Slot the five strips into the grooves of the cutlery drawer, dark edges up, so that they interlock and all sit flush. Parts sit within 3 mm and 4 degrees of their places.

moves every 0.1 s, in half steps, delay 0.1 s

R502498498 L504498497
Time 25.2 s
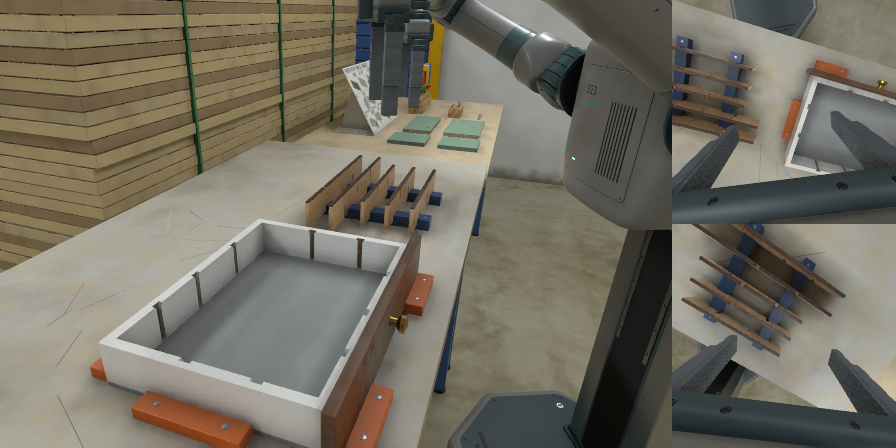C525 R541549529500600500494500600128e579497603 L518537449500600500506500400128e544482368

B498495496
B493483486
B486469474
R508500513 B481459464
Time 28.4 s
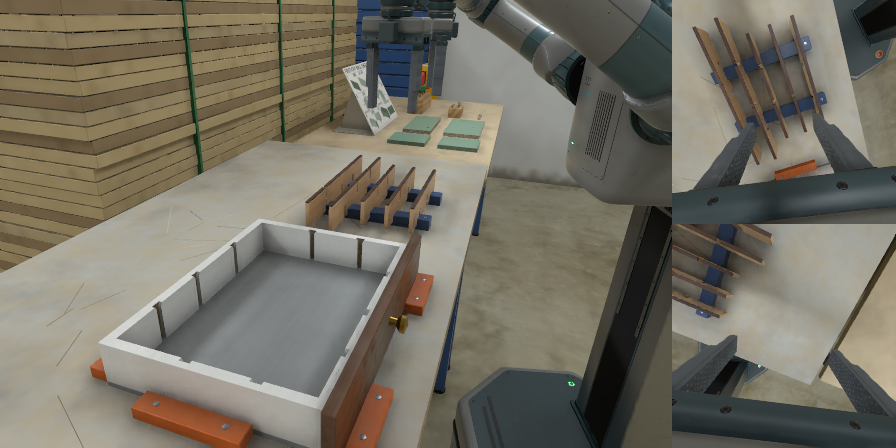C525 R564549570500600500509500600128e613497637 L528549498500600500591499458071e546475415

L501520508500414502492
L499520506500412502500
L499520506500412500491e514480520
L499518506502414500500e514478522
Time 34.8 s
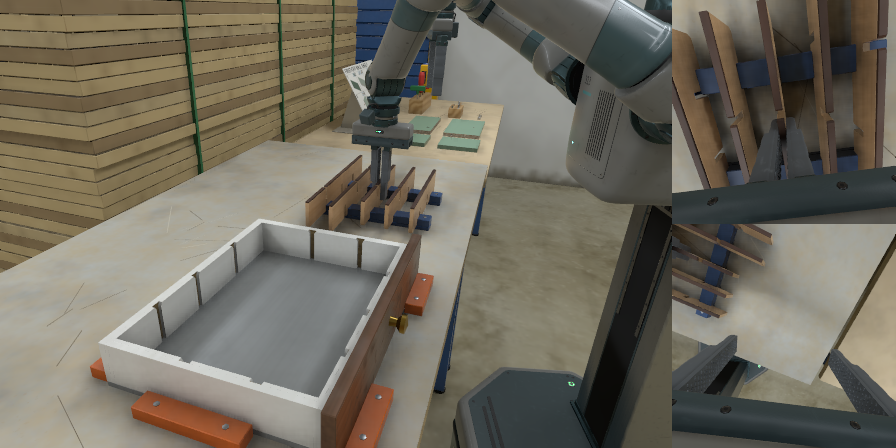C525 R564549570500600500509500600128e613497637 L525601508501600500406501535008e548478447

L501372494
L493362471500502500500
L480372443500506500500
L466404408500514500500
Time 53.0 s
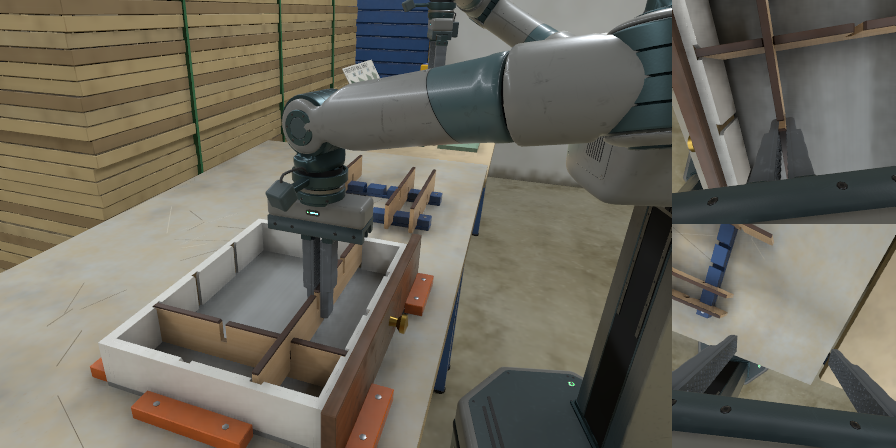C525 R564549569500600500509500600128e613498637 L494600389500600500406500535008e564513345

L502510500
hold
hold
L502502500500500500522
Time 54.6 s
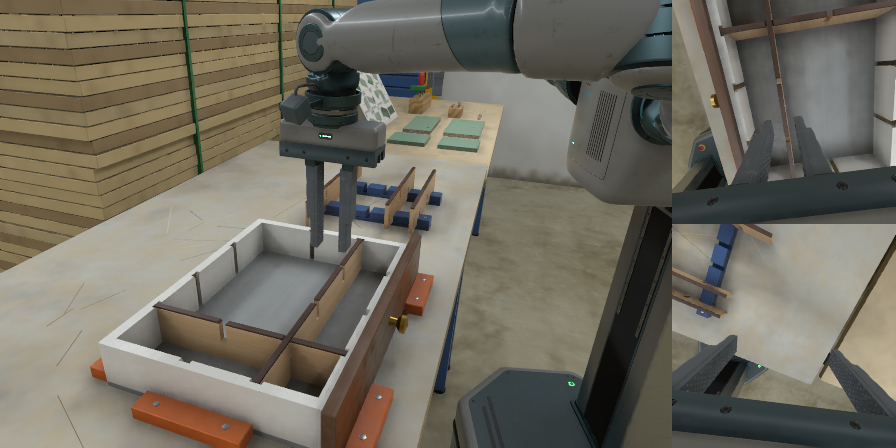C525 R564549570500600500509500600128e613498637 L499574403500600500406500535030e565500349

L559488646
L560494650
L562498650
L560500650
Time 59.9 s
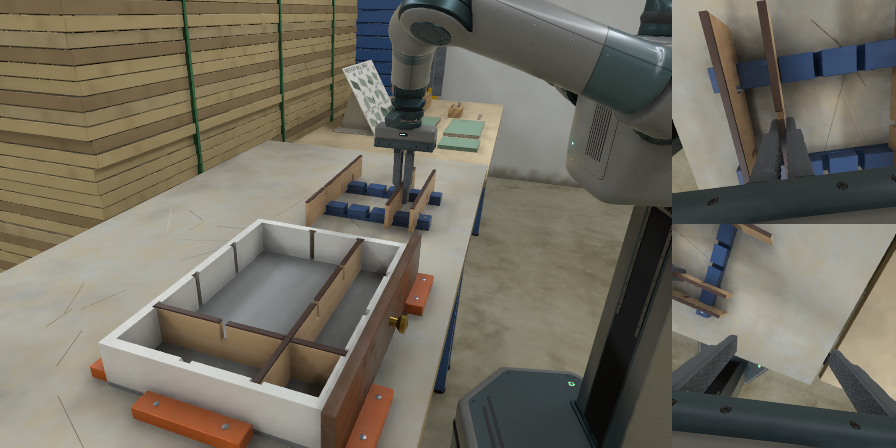C525 R564549570500600500509500600128e613498637 L538602503500600500406500535008e536497427

L502400498
L501370492
L488360467500504500500
L471372440500508500500
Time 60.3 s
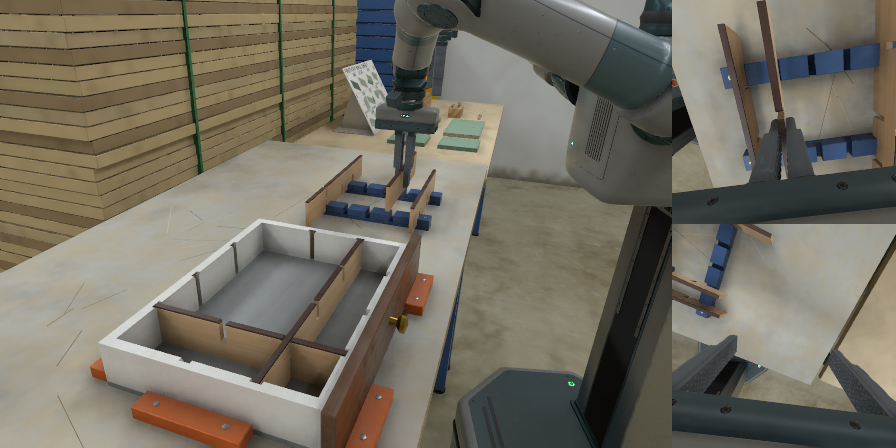C525 R564549570500600500509500600128e613498637 L537589503500600500406500535008e538490424

L451406405500522500500
L439442379500534500500
L432472362498548500500
L429490356498556500500
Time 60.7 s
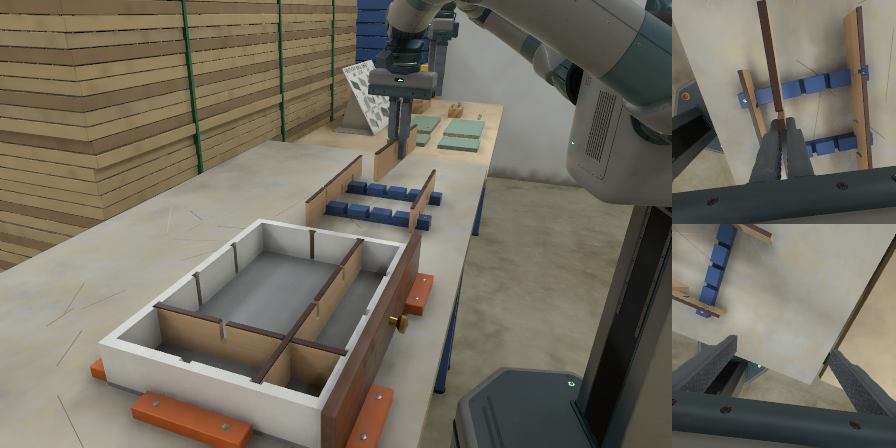C525 R564549570500600500509500600128e613498637 L529571488500600501412500547008e543485402

L426496354498562500500e514540380
L426498354498564500500e519542385
L426498354498564500500e524542390
L428500354500564500500e527544398
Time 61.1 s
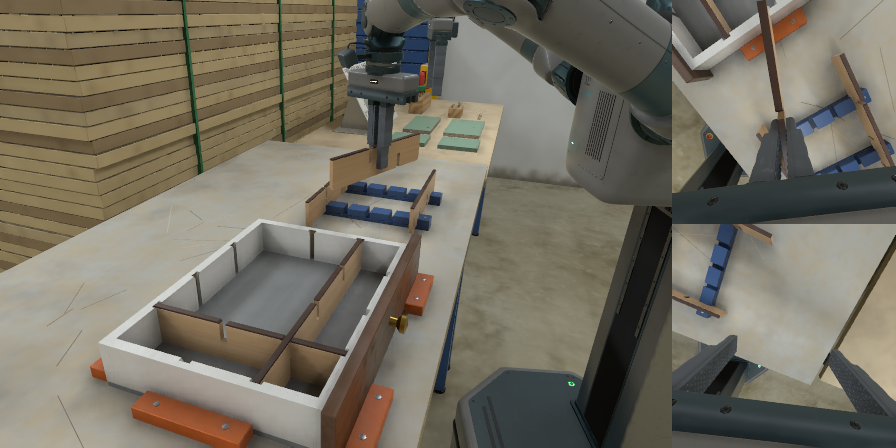C525 R564549570500600500509500600128e614498637 L518570467500600501430500572008e545490387

L428500354500564500500
L426498354500564502500
L426498354498564502500
L426498354498564502500
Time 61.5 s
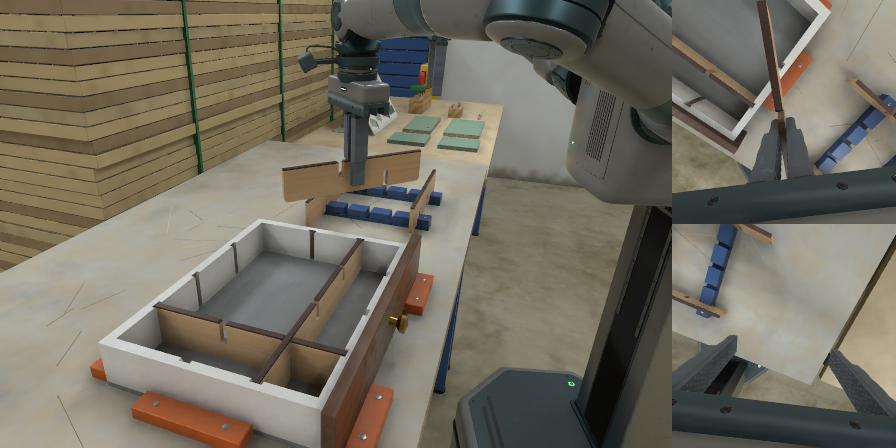C525 R564549570500600500509500600128e614498637 L504570441501600501465499594008e551499367

L427498356498564502500
L427498356498564500500e523530456
L427500356498564500500e517526467
L429502358498562500500e514526473
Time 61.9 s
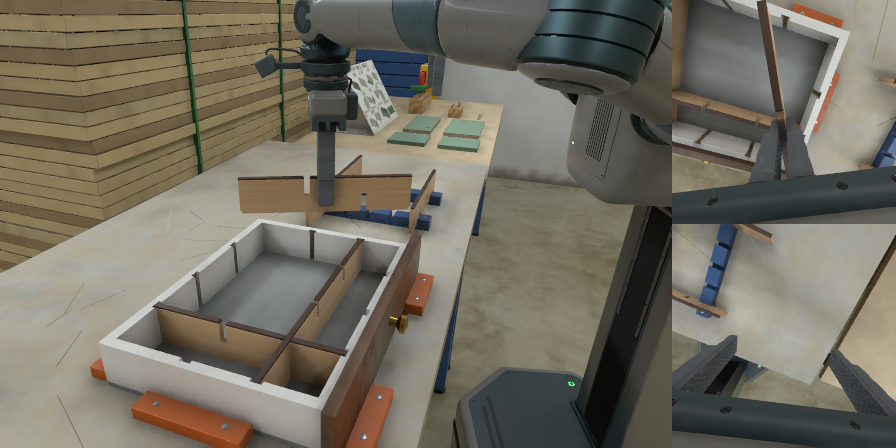C525 R564549570500600500509500600128e614498637 L492570417501600501501499600008e555505358

L433512367500554502500e505530481
L441526380500544502500e500530488
L454538410498530502500
L469546438498518502500
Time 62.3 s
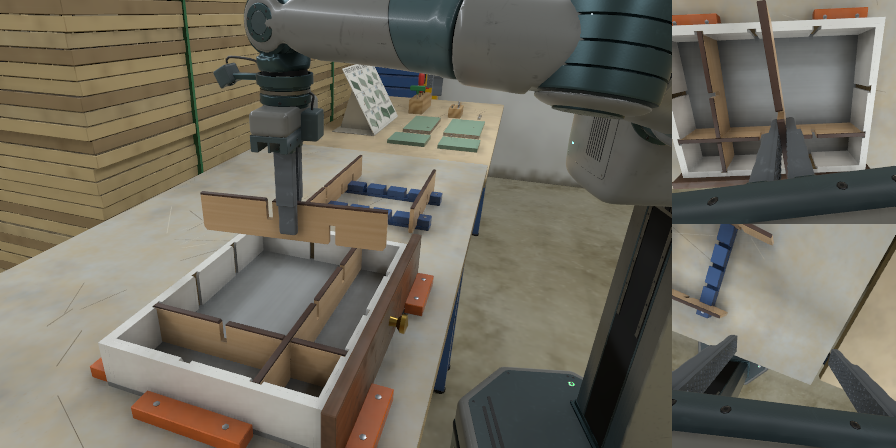C525 R564549570500600500509500600128e614498637 L482572398501600501528499596008e556508355

L484540468
L493528485
L499514496
hold
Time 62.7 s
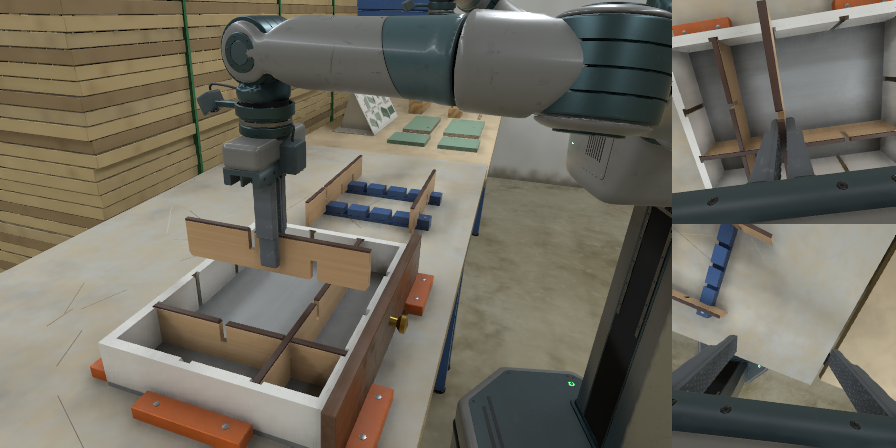C525 R564549569500600500509500600128e614498637 L478579390500600500535500594008e556512354

hold
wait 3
L502498502
L503496504
hold
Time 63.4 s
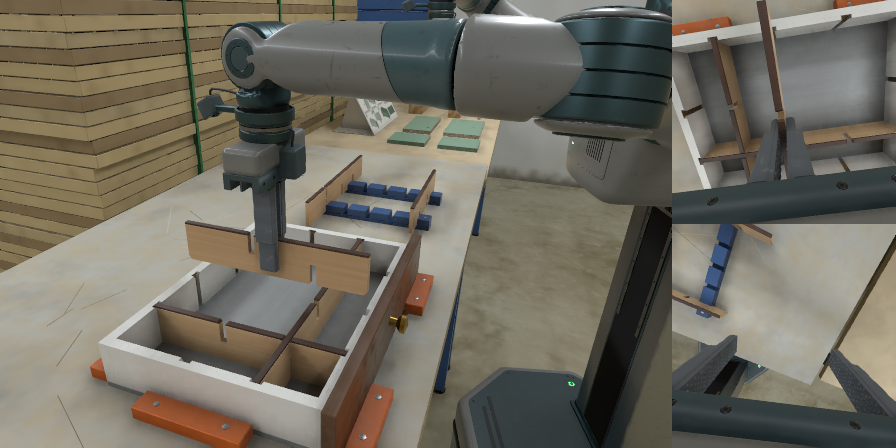C525 R564549570500600500509500600128e614498637 L478580390500600500535500594008e556512354

hold
hold
hold
L504514499
L504530499
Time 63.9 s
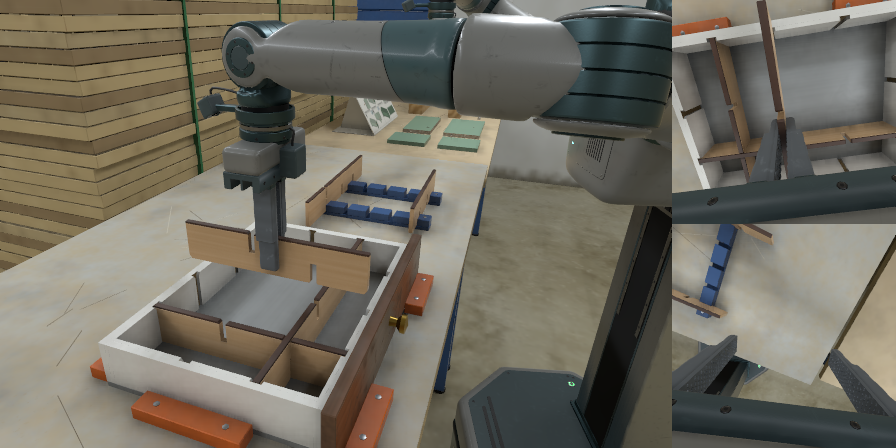C525 R564549570500600500509500600128e614498637 L478580390500600500535500594008e556513354

L504538499
L504536499
L502532500
L502528500
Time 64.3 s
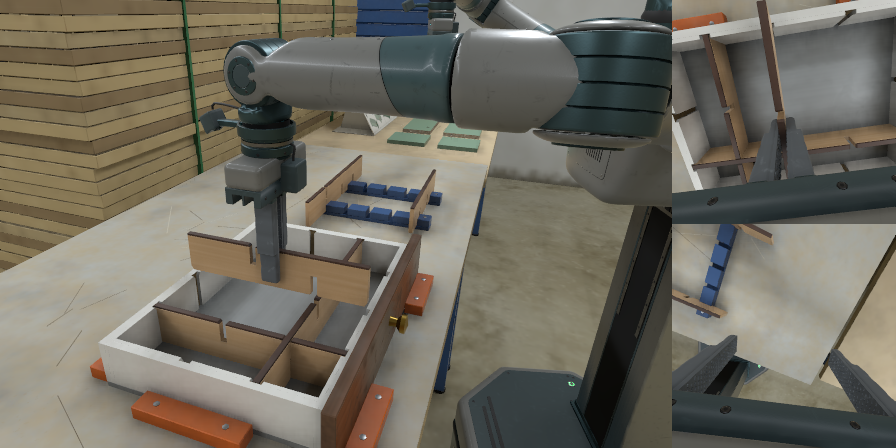C525 R564549570500600500509500600128e614498637 L478585390500600500535500594008e555515354

L502528502
L504528501
L502532502
L502534500
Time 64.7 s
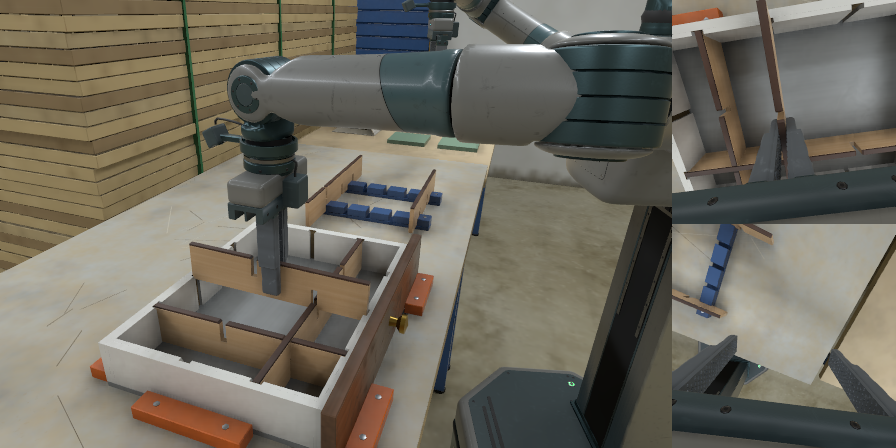C525 R564549569500600500509500600128e613498637 L478591390499600500535500594008e555518353

L500534500
L502534500
L502534500
L502532500
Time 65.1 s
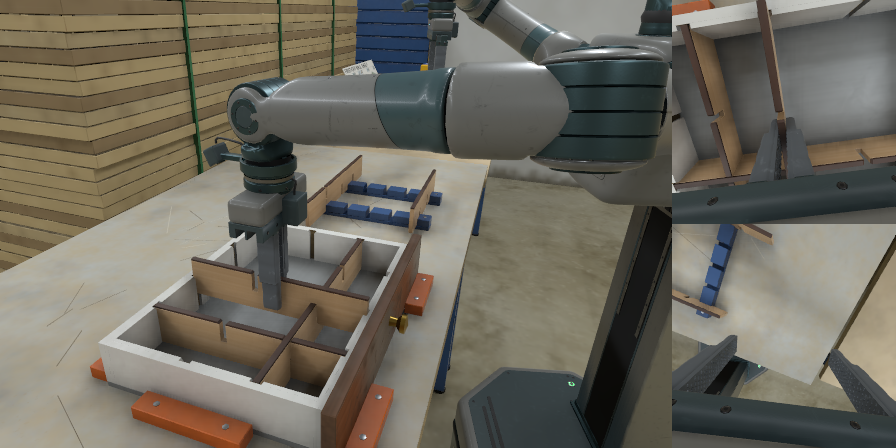C525 R564549570500600500509500600128e614498637 L478597390500600500535500594008e555521354

L502526502
L502520502
hold
L502504500500500500500
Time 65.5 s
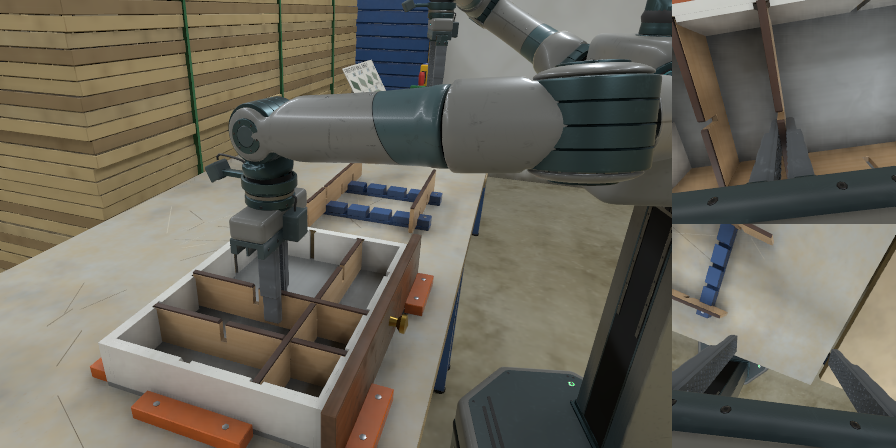C525 R564549569500600500509500600128e614498637 L478601390500600500535500594008e554522354

hold
hold
hold
L502498500500500500500
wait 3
L502498500500500500522
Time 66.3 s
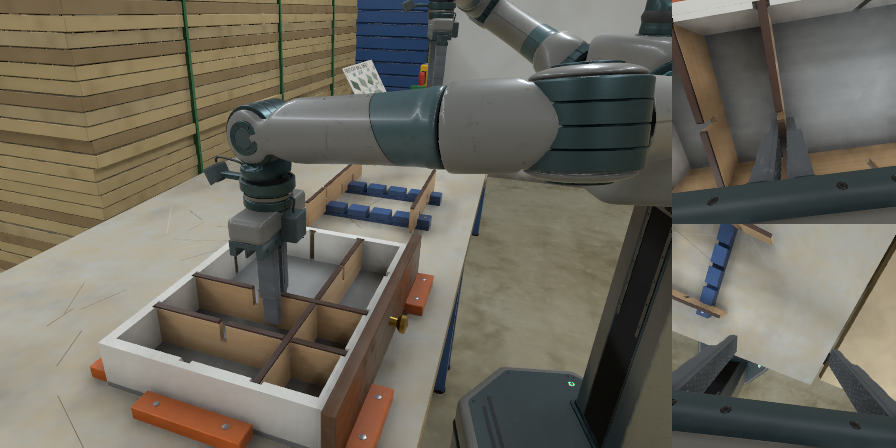C525 R564549570500600500509500600128e614498637 L478602390501600500535500594008e554522354

hold
hold
hold
L502488500500500502500
L502462500
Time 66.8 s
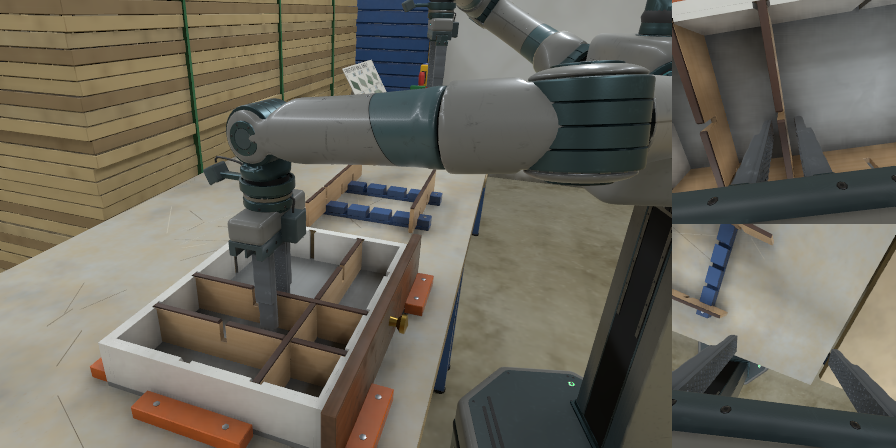C525 R564549570500600500509500600128e614498637 L478602390501600500535500594030e554522354

L504428501
L505392507
L508374523500496500500
L511378555500486500500
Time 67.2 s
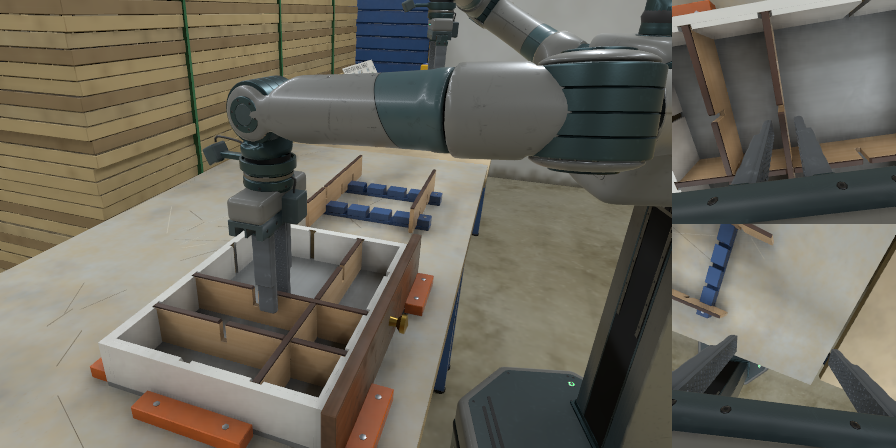C525 R564549569500600500509500600128e614498637 L478593390500600500535500594030e555519354

L517400590500476500500
L522434620500462500500e472454551
L527462637500452500500
L529482645500446500500
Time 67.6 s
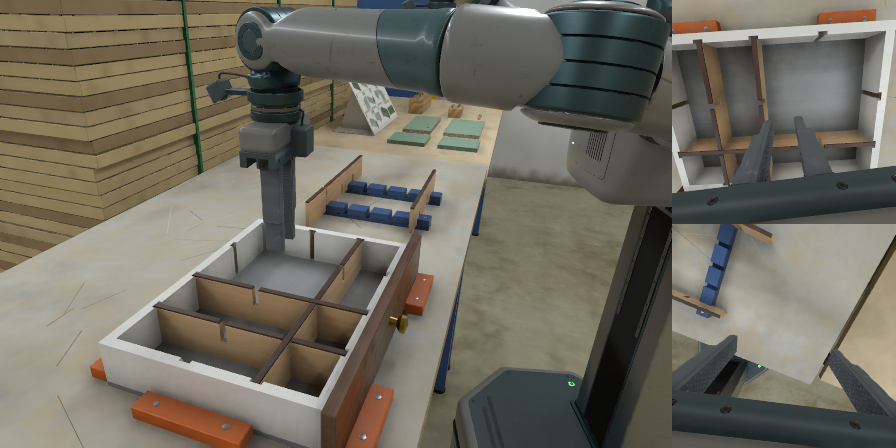C525 R564549570500600500509500600128e614498637 L480575402500600500524500597030e553510358

L531492649500442500500
L531496649500442500500
L530498649502442500500e458476586
L530498649502442500500
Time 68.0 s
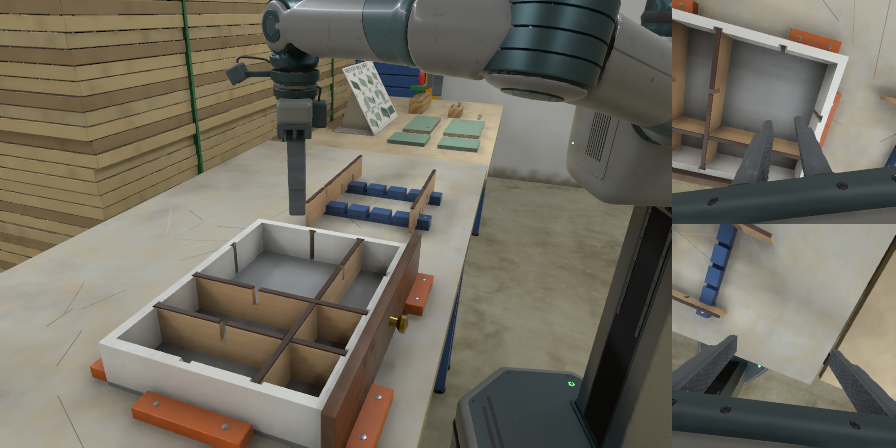C525 R564549570500600500509500600128e613498637 L484573427500600499492501600030e547506369

L530498649502440500500
L531498649502440500500
L530498649500440500500
L530498649500442500500
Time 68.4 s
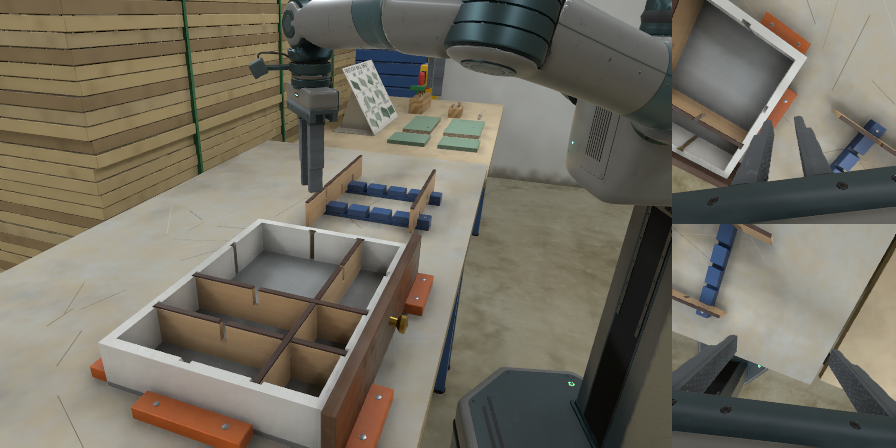C525 R564549570500600500509500600128e613498637 L489573451500600500460500592030e541501384

L530498649500442500500
L529498647502442500500
L531498647502440502500e485484626
L531498647502442502500e490486632
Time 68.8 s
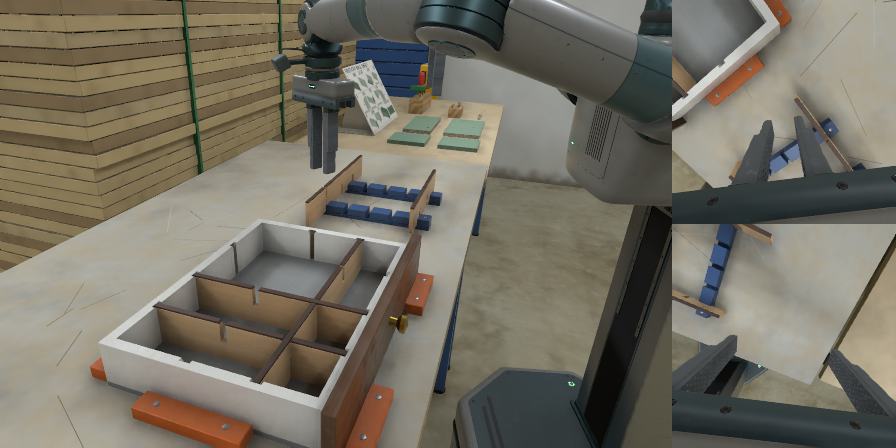C525 R564549570500600500509500600128e613498637 L493573476501600499432501573030e536499403

L529498645500444502500
L527498635500450500500
L525498622502458500500
L521500598502472500500
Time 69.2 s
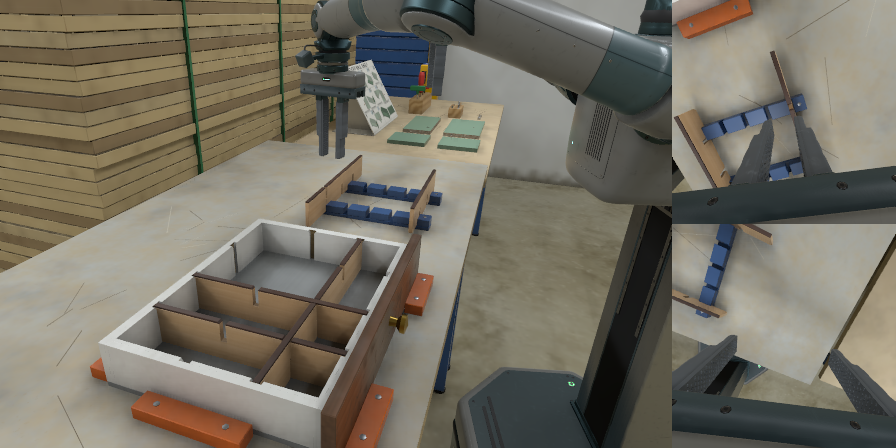C525 R564549570500600500509500600128e613497637 L498573501500600499412501548030e536496425

L516498572502484502500
L512498547
L507498527500496502500
L504498511
